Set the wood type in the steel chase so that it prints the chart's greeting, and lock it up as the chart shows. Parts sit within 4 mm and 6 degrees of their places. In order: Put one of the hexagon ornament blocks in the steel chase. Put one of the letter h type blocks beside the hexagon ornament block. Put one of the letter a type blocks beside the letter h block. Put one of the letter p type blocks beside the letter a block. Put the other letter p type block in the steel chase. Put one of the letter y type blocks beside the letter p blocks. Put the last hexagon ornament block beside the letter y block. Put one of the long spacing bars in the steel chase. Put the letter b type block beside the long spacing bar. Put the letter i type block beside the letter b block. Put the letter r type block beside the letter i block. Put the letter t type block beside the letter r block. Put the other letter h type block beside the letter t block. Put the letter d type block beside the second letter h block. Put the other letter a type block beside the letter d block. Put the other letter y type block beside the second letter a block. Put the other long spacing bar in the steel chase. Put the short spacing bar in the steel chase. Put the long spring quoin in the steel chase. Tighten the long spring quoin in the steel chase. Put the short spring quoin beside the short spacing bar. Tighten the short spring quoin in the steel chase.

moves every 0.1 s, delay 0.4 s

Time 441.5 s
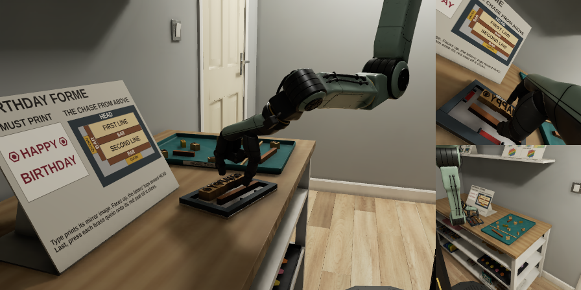C514 R509575472486598511422482560033t520520649i519592650m508553589r487548579e608522508

R500508501
R499505501i500501500
R497502503
R494501505
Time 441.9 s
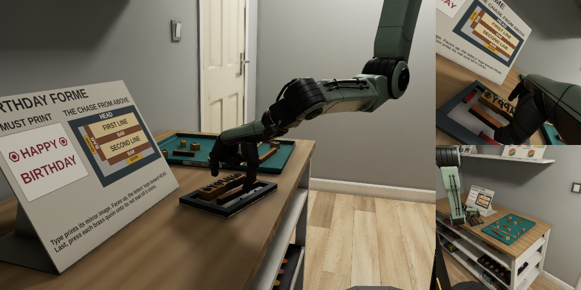C514 R508578472483598513422479559050t520509649i519603650m508553589r487548579e608522507

R491501507
R489501508501500501500t500503500
R489501509501500501500t500504499
R491501508
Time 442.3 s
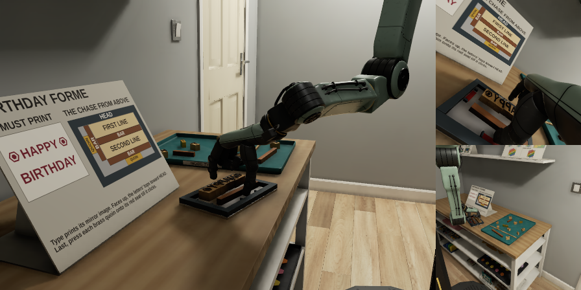C514 R506580473483598512422479559053t519506649i519604650m508553589r487548579e607522507

R492501506t500505500
Rt500503500
R501500499
R504497497
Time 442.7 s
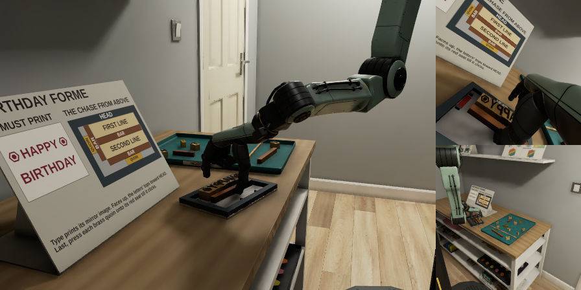C514 R502580476483598513422479559052t519507648i519604650m508553589r487548579e606522508

R504492497t500502500
R503489497t500499501
R503491498
R502495499t500498500
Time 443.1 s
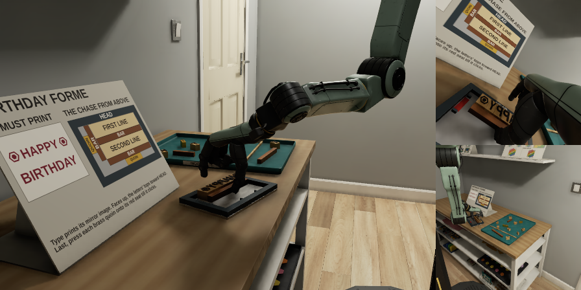C514 R502580477483598513422478559049t519510648i519604650m508553589r487548579e605522508

hold
hold
hold
R500493500t500502500i500499500
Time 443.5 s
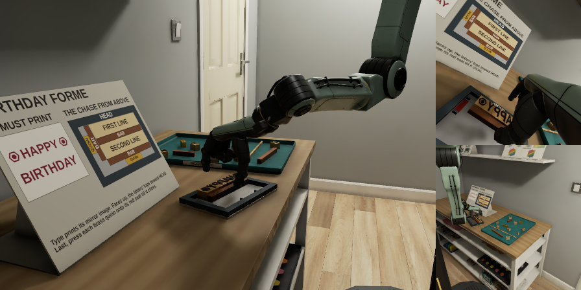C514 R503576476482598513422478559050t519509649i519604650m508553589r487548579e606522508

R500487502500499500500t500506500i500496500
R501486509500496499500t500509500i500492500
R502489518499492499500t500511500i500490500
R503493530499486499500t500511500i500489500
R504497540499481498500t500510500i500489500
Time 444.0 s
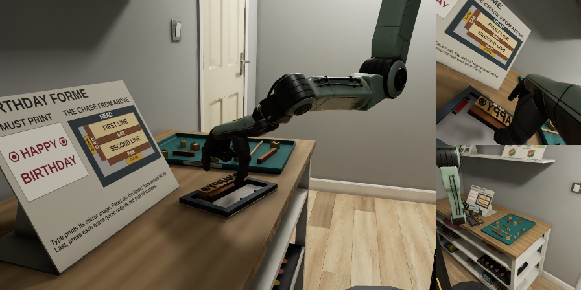C514 R503573476482598513422478558049t519509649i519603650m508553589r487548579e607522508

R504498541499480498500t500501500i500497500
R503498538499481499500t500505499i501493499m500500497r500501498
R503499536499483499500t500499500i500497500m499500500r500500501
R503499534500484499500t500503500m500500501r500500501
